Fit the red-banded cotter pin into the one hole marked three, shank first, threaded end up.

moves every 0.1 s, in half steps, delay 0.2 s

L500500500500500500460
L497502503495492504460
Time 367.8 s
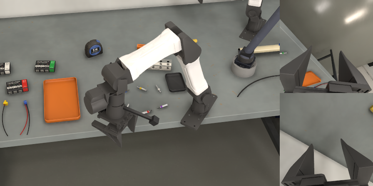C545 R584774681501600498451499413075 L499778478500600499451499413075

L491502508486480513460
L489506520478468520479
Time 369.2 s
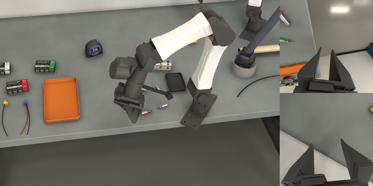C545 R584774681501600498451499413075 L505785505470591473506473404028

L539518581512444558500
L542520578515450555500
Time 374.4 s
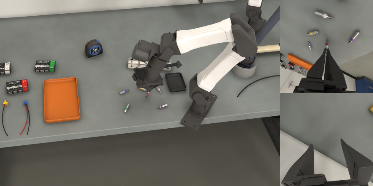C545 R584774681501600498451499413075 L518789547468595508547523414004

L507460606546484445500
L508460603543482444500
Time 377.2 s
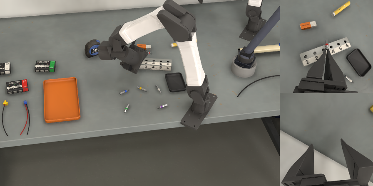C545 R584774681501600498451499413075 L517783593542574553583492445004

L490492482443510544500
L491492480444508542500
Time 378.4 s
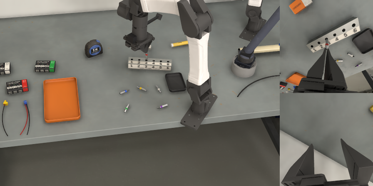C545 R584774681501600498451499413075 L516782592501600495574496433004

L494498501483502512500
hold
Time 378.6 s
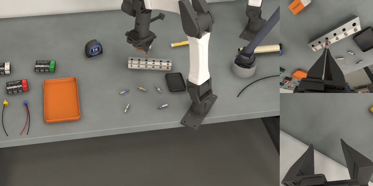C545 R584774681501600498451499413075 L516781593495599490572496431004

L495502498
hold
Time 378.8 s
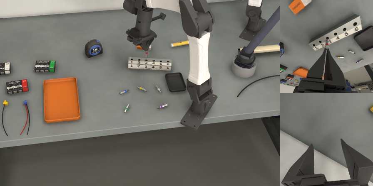C545 R584774681501600498451499413075 L516781593491599486571497430004

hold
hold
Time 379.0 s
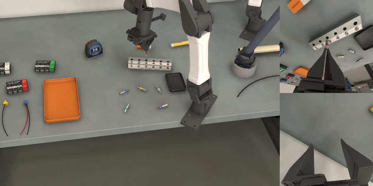C545 R584774681501600498451499413075 L516781593491598485571496430004

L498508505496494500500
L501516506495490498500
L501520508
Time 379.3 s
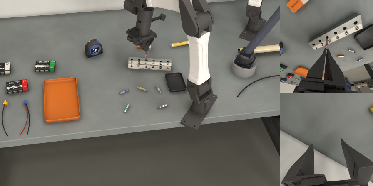C545 R584774681501600498451499413075 L516781593490598484571496430004

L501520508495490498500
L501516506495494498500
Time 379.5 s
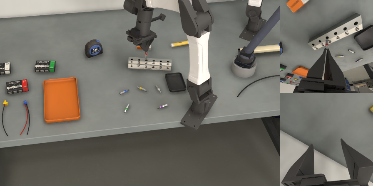C545 R584774681501600498451499413075 L516782593491598484572495431004

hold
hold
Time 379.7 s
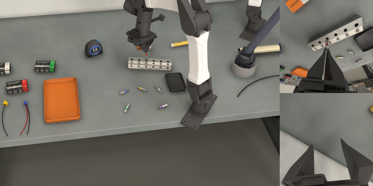C545 R584774681501600498451499413075 L516783593492598483574494433004

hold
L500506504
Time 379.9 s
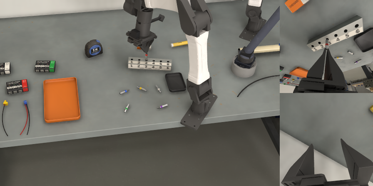C545 R584774681501600498451499413075 L516783593492598482574493433004

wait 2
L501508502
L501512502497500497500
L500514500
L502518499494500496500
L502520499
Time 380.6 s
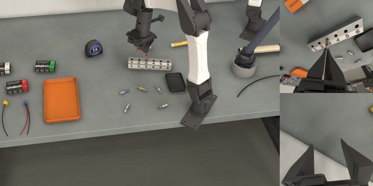C545 R584774681501600498451499413075 L516783593493598482574493433004

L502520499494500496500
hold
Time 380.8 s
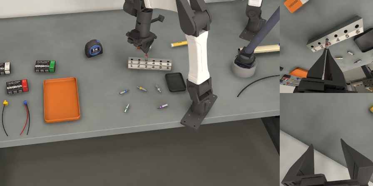C545 R584774681501600498451499413075 L516784593493598481574493434004

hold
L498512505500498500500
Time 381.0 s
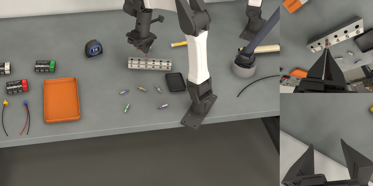C545 R584774681501600498451499413075 L516784593493598481574492434004

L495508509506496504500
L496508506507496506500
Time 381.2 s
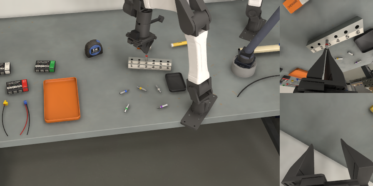C545 R584774681501600498451499413075 L516785593494598481574492434004

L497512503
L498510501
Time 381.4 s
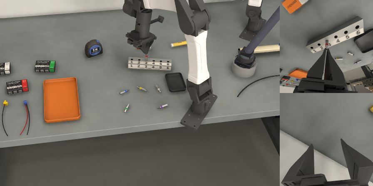C545 R584774681501600498451499413075 L516785594494598481574492434004

L498504501505498507500
hold
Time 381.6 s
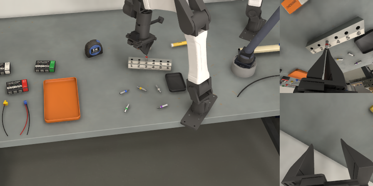C545 R584774681501600498451499413075 L516786594494598481575492434004

L500502500
hold
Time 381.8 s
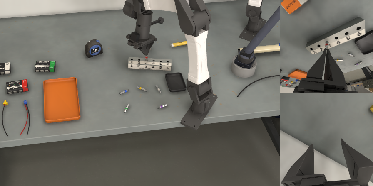C545 R584774681501600498451499413075 L516787593493598482575493434004

hold
L493504503503498507500
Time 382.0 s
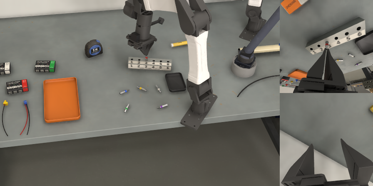C545 R584774681501600498451499413075 L516787593493598482575494434004

L488510503505496511500
L488514503
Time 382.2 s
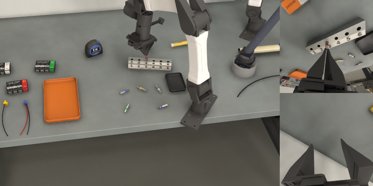C545 R584774681501600498451499413075 L516787593493598483575494434004

L491518500505496511500
L492520497
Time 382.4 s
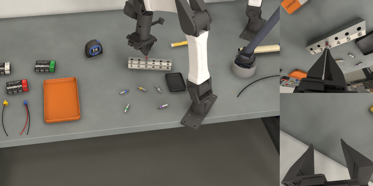C545 R584774681501600498451499413075 L516787593492598483575494434004

L496522495
hold
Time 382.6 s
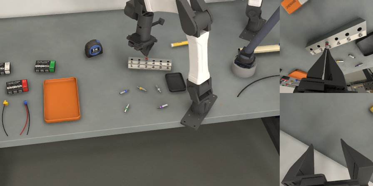C545 R584774681501600498451499413075 L516788593491598484575496434004

L496516495
L494510496500498504500
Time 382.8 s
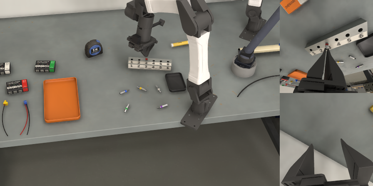C545 R584774681501600498451499413075 L516789593490598484575497434004

hold
hold
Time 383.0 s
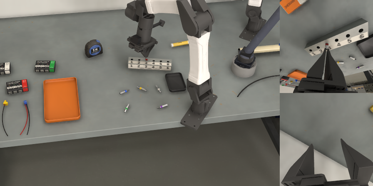C545 R584774681501600498451499413075 L516789593490598485575498434004

L496500500498498505512
L495492504498498505520
L495490504
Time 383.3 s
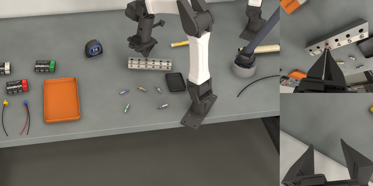C545 R584774681501600498451499413075 L516789593490598485575498434004

L497488503499498503506
L513472499498496496500
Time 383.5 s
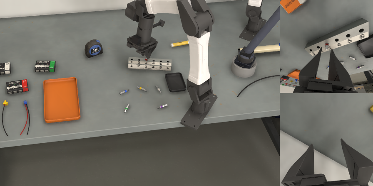C545 R584774681501600498451499413075 L516789593489598485575498434024

L531454495497494488510
L538436501496494486500
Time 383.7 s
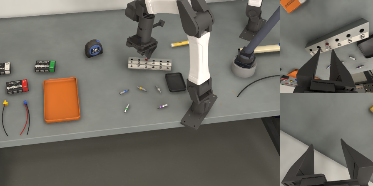C545 R584774681501600498451499413075 L516789593489598485576498435030

L539422516494494487510
L535410535499498492500
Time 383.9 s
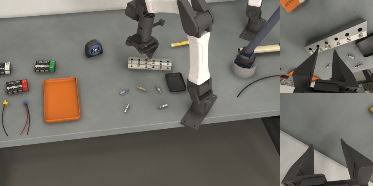C545 R584774681501600498451499413075 L517787592491598483576496435040

L530408548504500498500
L524426546504500498500
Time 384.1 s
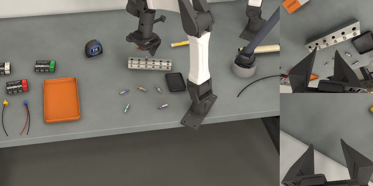C545 R584774681501600498451499413075 L519782594493598483576494436050

L521452534501500497500
L517478519
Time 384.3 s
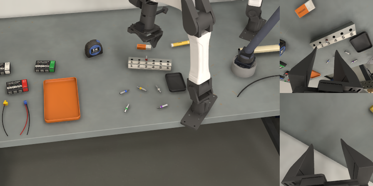C545 R584774681501600498451499413075 L520774598490599486576498435050

hold
hold
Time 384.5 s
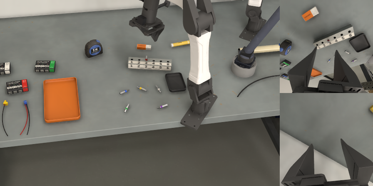C545 R584774681501600498451499413075 L521770601489599488575500434050

hold
hold
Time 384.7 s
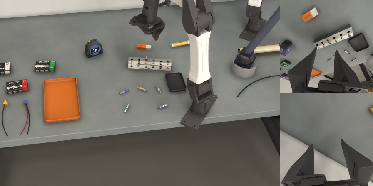C545 R584774681501600498451499413075 L521770601490599487575499434050

L505500507
hold
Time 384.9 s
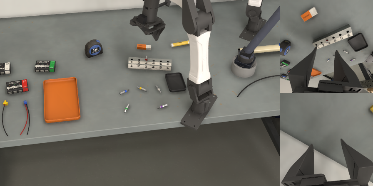C545 R584774681501600498451499413075 L522770601491599486575498434050

hold
hold
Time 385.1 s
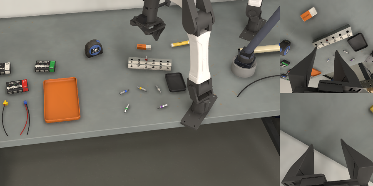C545 R584774681501600498451499413075 L522770601491599486576498434050

hold
hold
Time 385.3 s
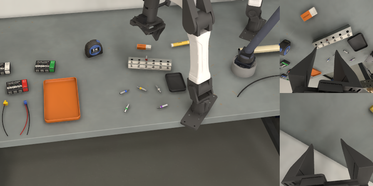C545 R584774681501600498451499413075 L522770601491599486576498435050

hold
hold
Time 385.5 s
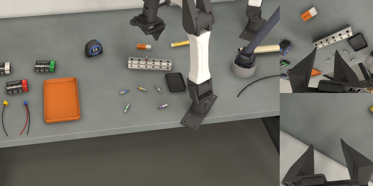C545 R584774681501600498451499413075 L522770601491599486576498435050

done
